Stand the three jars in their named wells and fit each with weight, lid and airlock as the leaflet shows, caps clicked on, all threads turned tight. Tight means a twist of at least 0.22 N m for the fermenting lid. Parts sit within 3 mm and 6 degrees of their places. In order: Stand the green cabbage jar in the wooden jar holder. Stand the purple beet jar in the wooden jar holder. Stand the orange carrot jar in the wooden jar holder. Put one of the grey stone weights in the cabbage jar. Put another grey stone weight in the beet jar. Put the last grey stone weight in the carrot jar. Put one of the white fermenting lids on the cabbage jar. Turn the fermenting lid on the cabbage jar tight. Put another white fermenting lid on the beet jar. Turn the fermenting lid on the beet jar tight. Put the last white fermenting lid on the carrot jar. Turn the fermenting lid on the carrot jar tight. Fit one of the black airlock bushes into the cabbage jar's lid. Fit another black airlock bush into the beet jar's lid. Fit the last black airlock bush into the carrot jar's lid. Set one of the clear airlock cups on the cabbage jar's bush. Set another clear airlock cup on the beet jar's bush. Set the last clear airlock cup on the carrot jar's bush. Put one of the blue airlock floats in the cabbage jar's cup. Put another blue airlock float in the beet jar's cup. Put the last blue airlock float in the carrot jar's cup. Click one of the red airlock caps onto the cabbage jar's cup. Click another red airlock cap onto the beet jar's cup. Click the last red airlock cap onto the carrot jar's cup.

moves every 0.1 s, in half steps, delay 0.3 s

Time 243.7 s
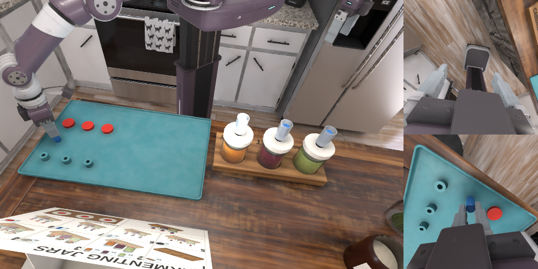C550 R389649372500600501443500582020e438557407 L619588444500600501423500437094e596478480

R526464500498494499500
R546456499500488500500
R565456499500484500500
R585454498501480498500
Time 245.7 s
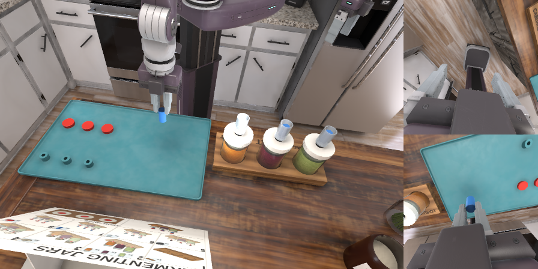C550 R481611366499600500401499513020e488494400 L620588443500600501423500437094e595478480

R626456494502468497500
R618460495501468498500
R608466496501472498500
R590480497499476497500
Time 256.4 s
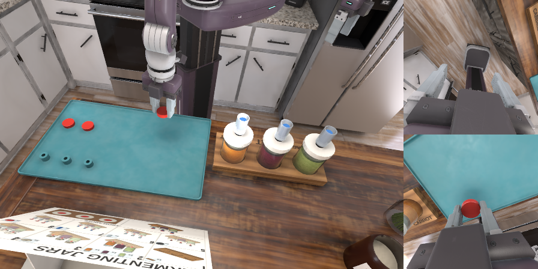C550 R480623376499600500406499533039e487499398 L620588443500600501423500437094e595478480

R625446481501466498500
R625454481501466498500
R626470479499466497500
R626486479501466496500
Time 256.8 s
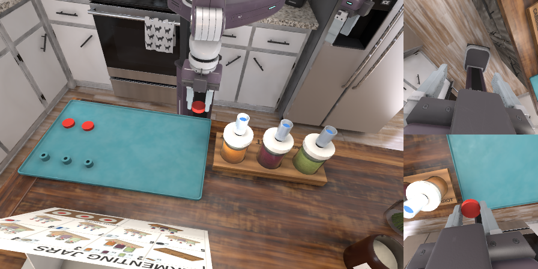C550 R506611372499600500400499509039e505491402 L620588443500600501423500437094e595478480

R625496481502464497500
R626498479501464498500
R625500481499466497500
R625500481499466497500
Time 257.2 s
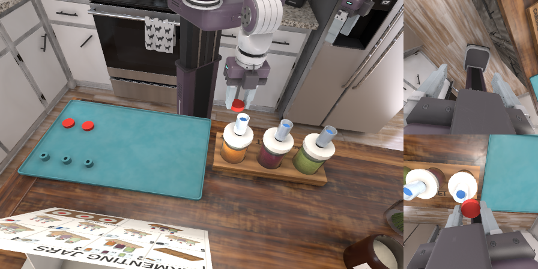C550 R532604367499600500401499485039e519489404 L620588444500600501423500437094e595478481

R625498481499464497500
R623498480499466497500
R617500481499468497500
R607502482499470497500
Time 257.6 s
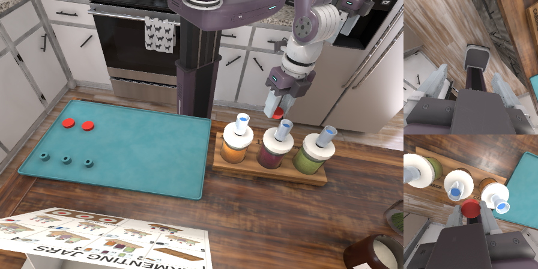C550 R557605362499600500408499461039e533496402 L620588443500600501423500437094e595478481

R588500486499474497500
R571500489498480499500
R552502493498486499500
R534506496499490497500
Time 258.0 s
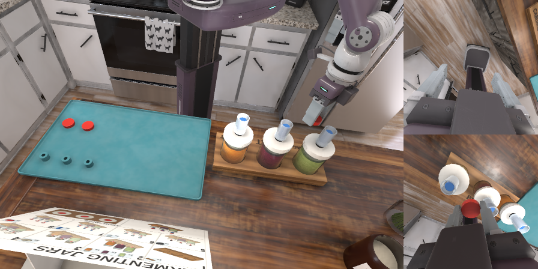C550 R581605358499600501420500440039e546506400 L620588444500600501423500437094e595478481

R517508496
R506506499
R499504502
hold
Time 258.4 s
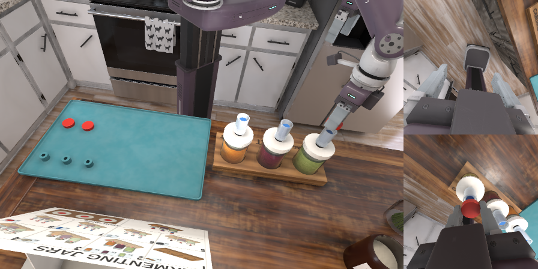C550 R593605356500600500427500432039e552513399 L620588444500600501423500437094e595478481

hold
hold
hold
hold
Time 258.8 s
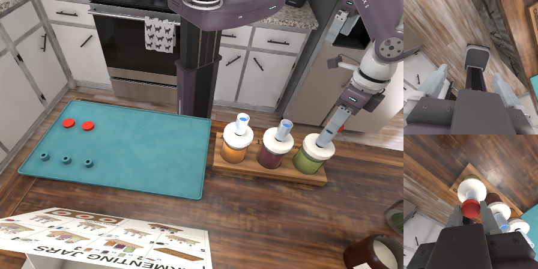C550 R594607356500600500427501431039e552514399 L620588444500600501423500437094e595478481

hold
R496498502
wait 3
R497502501
R497506501
R497508501
R498510503
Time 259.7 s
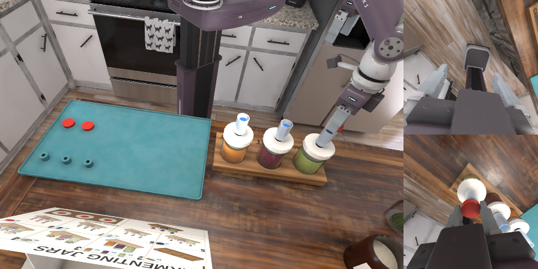C550 R594607356500600500427501431039e552514399 L620588444500600501423500437094e595478481

R498510503
R498510503
R499510502
R499510502
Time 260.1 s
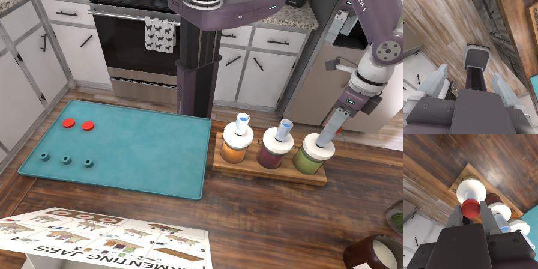C550 R593609355500600500427501431039e552515399 L620588444500600501423500437094e595478481

R499498502
hold
hold
hold
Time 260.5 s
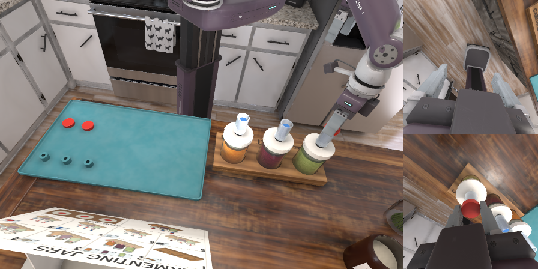C550 R593610355500600500427500431039e553516398 L620588444500600501423500437094e595478481

hold
hold
hold
hold
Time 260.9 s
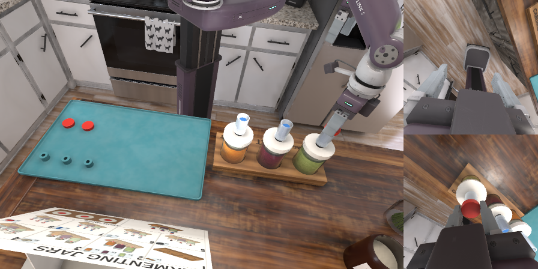C550 R593610355500600500427501431039e552516398 L620588443499600501423500437094e595478481

R497496501
R497500501
R497506501
R498510503
R499510502
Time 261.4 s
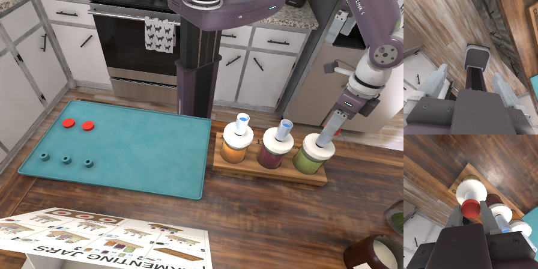C550 R593610355500600500427501431039e552516398 L620588444500600501423500437094e595478481

R499510502
R499508502
R498498503
hold
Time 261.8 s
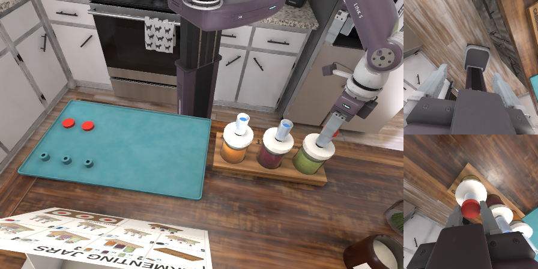C550 R593612355500600501427501431039e553517398 L620588444500600501423500437094e595478481

hold
hold
hold
hold
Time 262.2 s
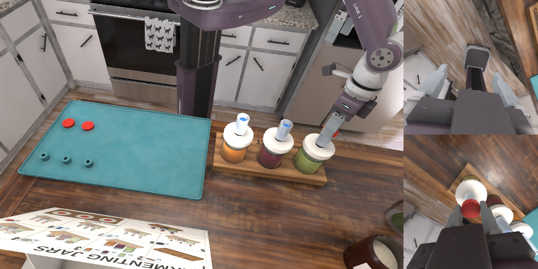C550 R593612355500600500427501431039e553517398 L620588444500600501423500437094e595478481

R499500502
R496506502
R496510502
R495514504
R495520504
R495524504
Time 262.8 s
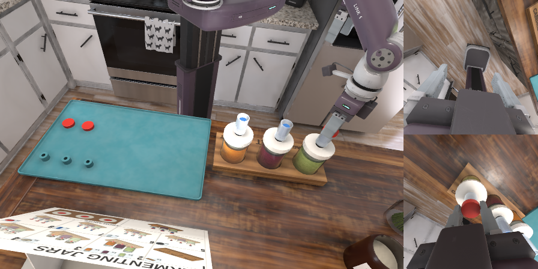C550 R593612355501600500427501431039e553517398 L620588444500600501423500437094e595478481

R498500499500500500500
R499498502
hold
hold
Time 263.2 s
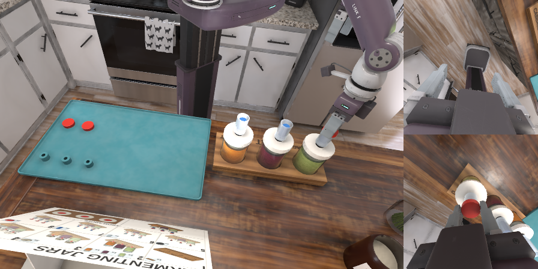C550 R593613355501600499427500431039e553518398 L620588444500600501423500437094e596478480

R498498503500500500500
hold
hold
R499498502500500500513
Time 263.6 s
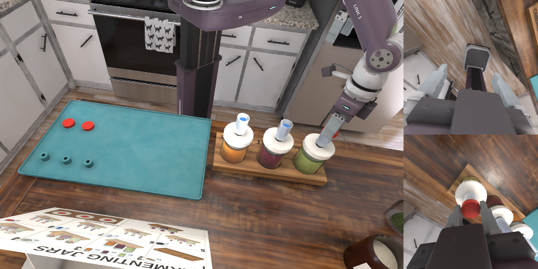C550 R593613355501600500427500431039e553517398 L620588443499600501423500437094e595478481

hold
hold
hold
hold
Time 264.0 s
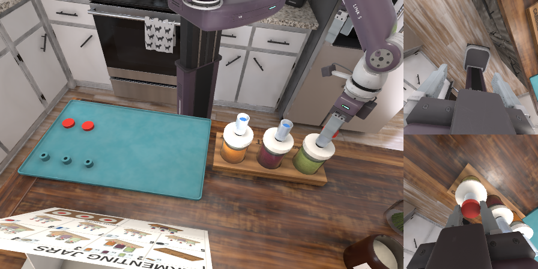C550 R593613355501600500427500431048e553517398 L620588444500600501423500437094e595478481

R498494503
R498490503
R494482501
R491474503502502501506
R477472506502506501500
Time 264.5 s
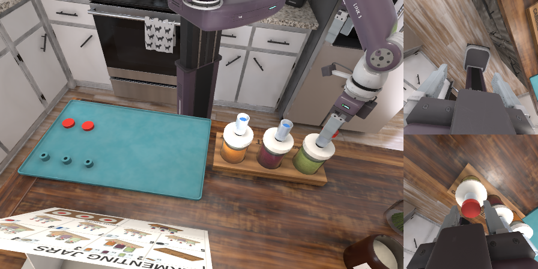C550 R593612355501600500427500431052e553517398 L620588444500600501423500437094e595478481

R463474509500510500500
R442480512500514500500
R426484514500518500500
R405490517500524500500
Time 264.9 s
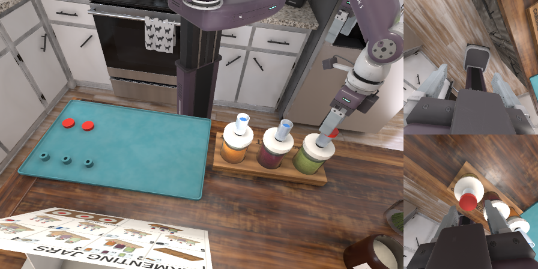C550 R590607356501600500425501433058e551513399 L620588444499600501423500437094e595478481

R391494520501530503500
R380498522501532503500
R376498522502532501500
R375498524502534501500
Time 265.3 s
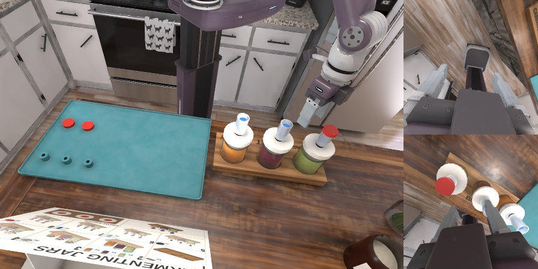C550 R574605359501600500416501445058e543503401 L620588444499600501423500437094e595478481

R375498524502534501500
R375500524501534503500
R375500524501534503500
R375502524501534503500
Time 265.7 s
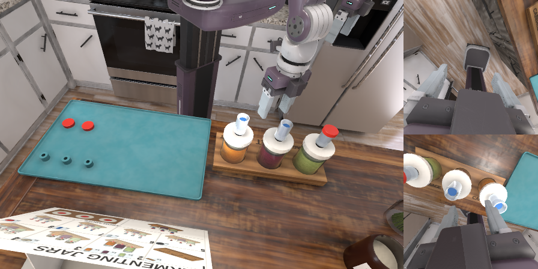C550 R549605363501600500406501467058e529494403 L620588444499600501423500437094e595478481

R375506524501532503500
R375518524501532503500
R373528522501534503500
R373536522501534503500
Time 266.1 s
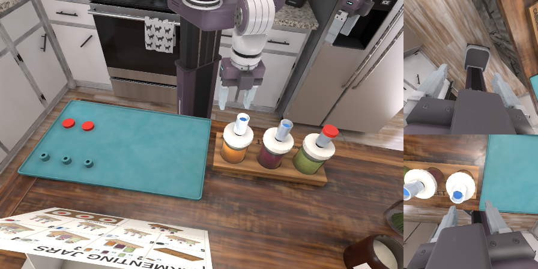C550 R523605368501600500400501490058e516489404 L620588444499600501423500437094e595478481

R375540524501534503500
R375542524499534502500
R374542525499534502500
R374542525499534504500
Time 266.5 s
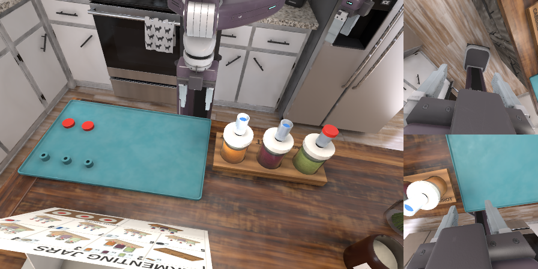C550 R497611372501600500401501514058e501490403 L620588443499600501423500437094e596478481

R374542525499534504500
R374542525501532503500
R374542525501532503500
R373542522501534503500
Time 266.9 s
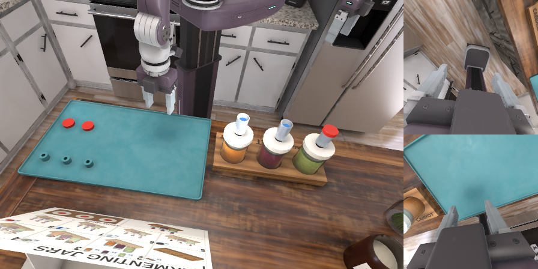C550 R472620377501600500407501538058e483497401 L620588443499600501423500437094e596478481

R373542522499534504500
R374542525499534504500
R377540525501532503500
R387542524501530503500
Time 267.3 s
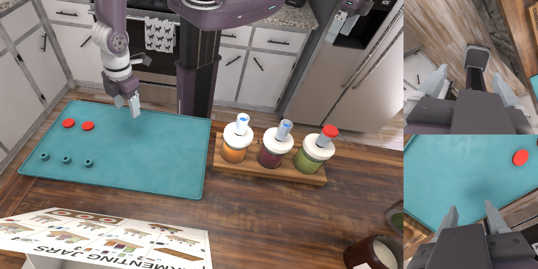C550 R446630381502600500419501559058e465507403 L620588443500600501423500437094e596478481

R398542522501528503500
R415542516501524503500
R432542513501518503500
R453540510499512504500
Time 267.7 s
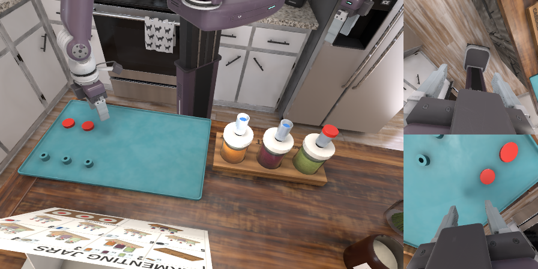C550 R422639386501600500434501575058e450519407 L619588444500600501423500437094e596478481

R472538506498508503500
R486530503
R496520502
R499508502
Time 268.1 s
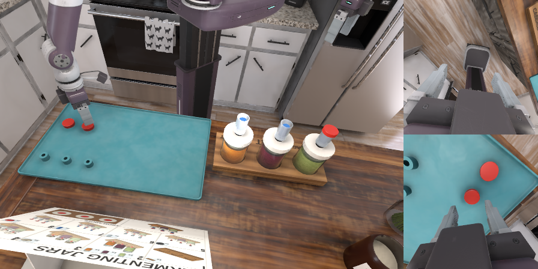C550 R409647388500600500444500583058e442531410 L619588444500600501423500437094e596478481

R502502501
hold
hold
hold
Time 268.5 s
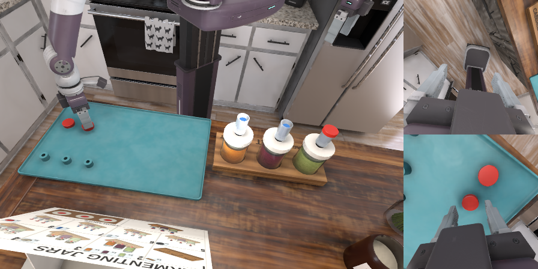C550 R408651389500600500444500583058e440535410 L619588444500600501423500437094e596478481

hold
hold
R503498502
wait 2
R502512501
R500526500
R500532500
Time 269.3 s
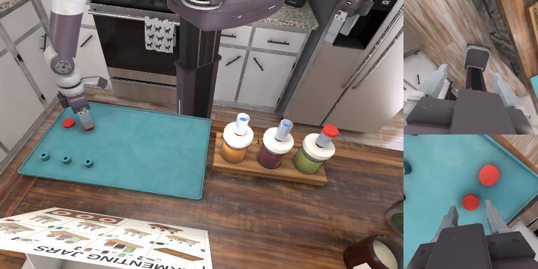C550 R409651389500600500444500583058e440535410 L619588444500600501423500437094e596478481

R500526500
R502516501
hold
hold
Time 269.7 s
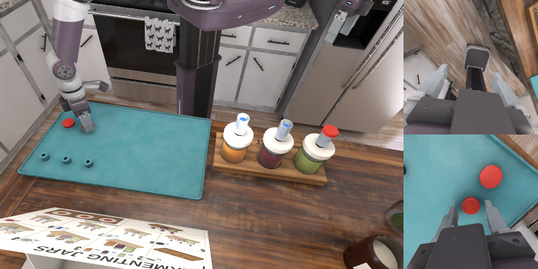C550 R408656388500600500444500583058e440540410 L619588444500600501423500437094e596478481

hold
hold
R501498503500500500472
hold
hold
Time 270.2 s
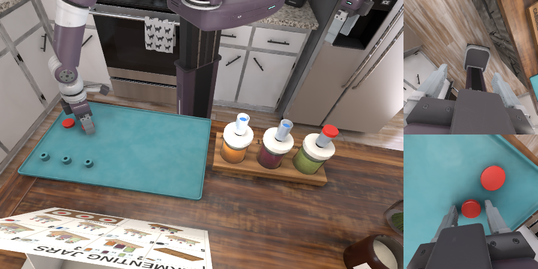C550 R409658388500600500444500583058e440542410 L620588444500600501423500437094e596478481

hold
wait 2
R502492501
R504484501
R513470499500498500500
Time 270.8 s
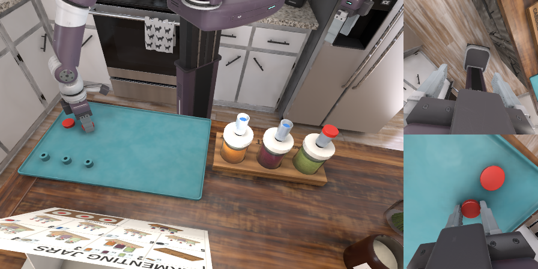C550 R408658388500600500444500583039e440542410 L619588444500600501423500437094e596478481

R523458498500494500500
R539452495501488498500
R558450492501484498500
R578450486501478498500
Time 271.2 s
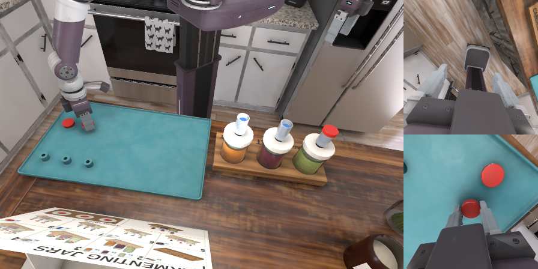C550 R410654388500600500444500583039e441539409 L619588444500600501423500437094e596478481

R594448485500474500500
R610448481501468498500
R620450480501464498500
R626450479501464498500
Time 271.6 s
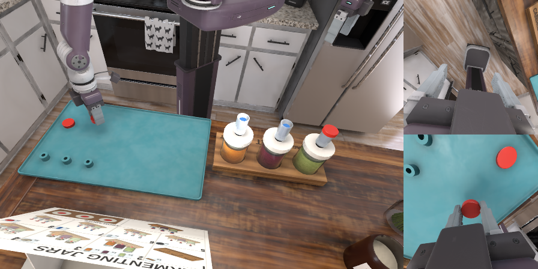C550 R420645386499600500435500576039e447526407 L619588444500600501423500437094e596478481

R626450479499464497500
R626450479499464497500
R626450479499464497500
R627450480501464498500
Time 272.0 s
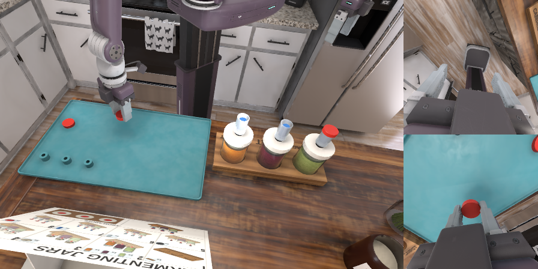C550 R447633381499600500417499556039e461512402 L620588443500600501423500437094e596478481

R626448479502464497500
R627448478501464496500
R627450478499462497500
R627450480499462497500
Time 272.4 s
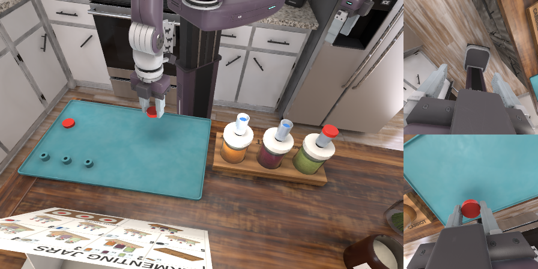C550 R470625377498600500407499536039e480501399 L620588443500600501423500437094e596478481

R626450482501464496500
R625450481502464497500
R626454479501464498500
R626466479499464497500
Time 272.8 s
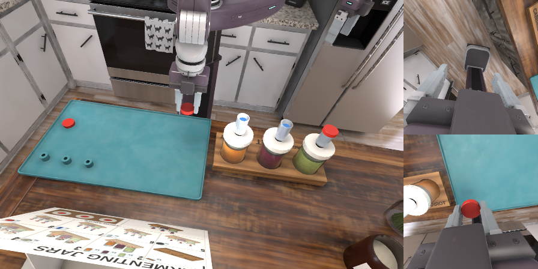C550 R498613371499600500400499507039e498493401 L620588443500600501423500437094e595478480

R626480479499464497500
R626492479502464497500
R626498479502464497500
R617500481499466497500
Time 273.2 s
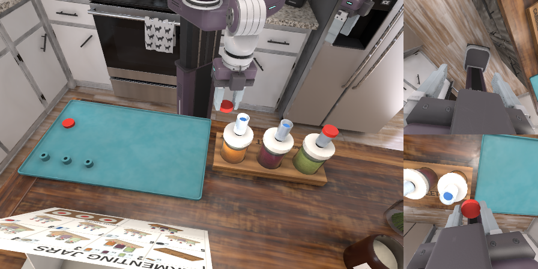C550 R521605367499600500401499485039e513489404 L620588443500600501423500437094e595478481

R606500483499468497500
R590498487499474497500
R573500488499478497500
R553502492498484499500
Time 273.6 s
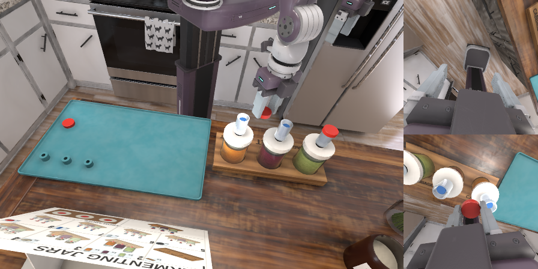C550 R549605362499600500409499458039e527494402 L620588443500600501423500437094e595478481

R535506494498490499500
R517508499
R506506502
R502502501
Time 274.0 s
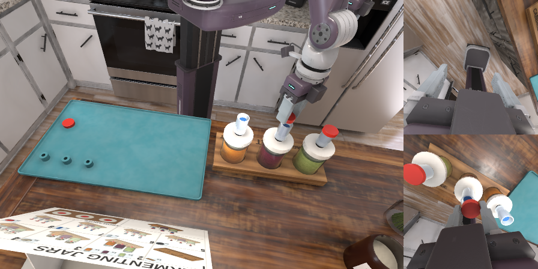C550 R563605359499600500416499446039e535498401 L620588444500600501423500437094e595478481

R499500502
hold
hold
hold
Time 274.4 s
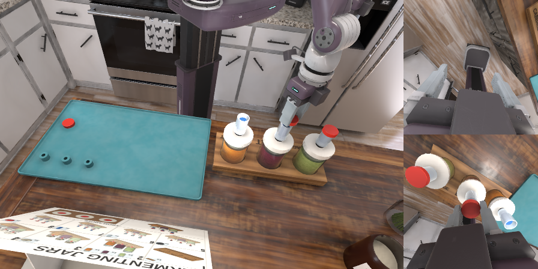C550 R564607359500600500417500445039e537500400 L620588444500600501423500437094e595478481

hold
hold
R496498502
hold
R498498503
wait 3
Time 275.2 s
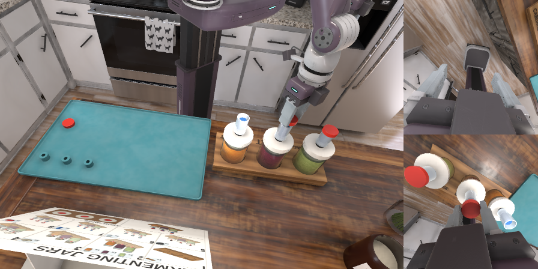C550 R564607359500600500417500445039e537500400 L620588444500600501423500437094e595478481

R499504502
R498508503
R498510503
R498510503
R499510502
R499510502
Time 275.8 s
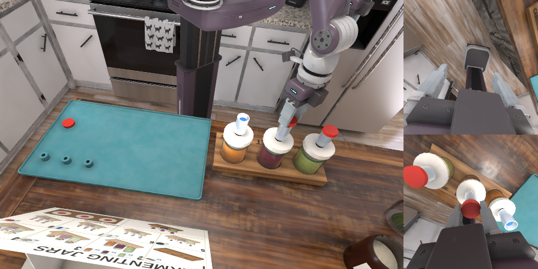C550 R564608359500600500417500445039e537501400 L620588444500600501423500437094e595478481

R499510502
R499498502
hold
hold
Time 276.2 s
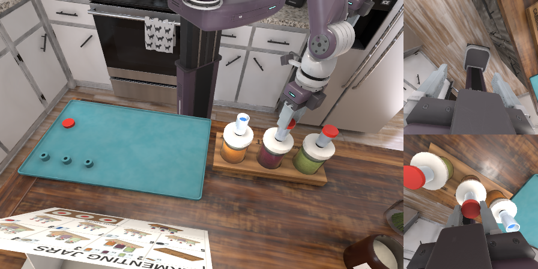C550 R564610359500600500417500445039e537502399 L620588444500600501423500437094e595478481

hold
hold
hold
hold
